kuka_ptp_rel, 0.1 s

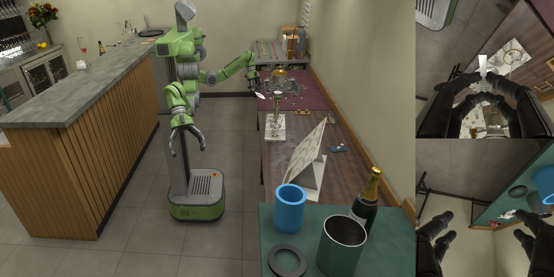R joints 89 13 74 48 51 -111 -69, 157 -815 415, 26 -66 -71, 93 38 0, 99, tips 19 -58 147, 18 58 147, -18 58 147, -18 -58 147. L joints 14 -29 88 62 81 -142 -94, 492 193 238, 23 -35 -91, 84 55 0, 3, tips 19 7 146, 18 -12 146, -18 -4 145, -18 6 145. Torso joints 717. Base. Camera 358 -1688 1022, -11 84 -53, 99 9 -7

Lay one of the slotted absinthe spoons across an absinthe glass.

R: GRIP(99.8)
L: PTP_REL {A1 -3.79, A2 -0.67, A3 -0.90, A4 1.84, A5 -3.42, A6 2.76, A7 2.33}
L: GRIP(0.0)
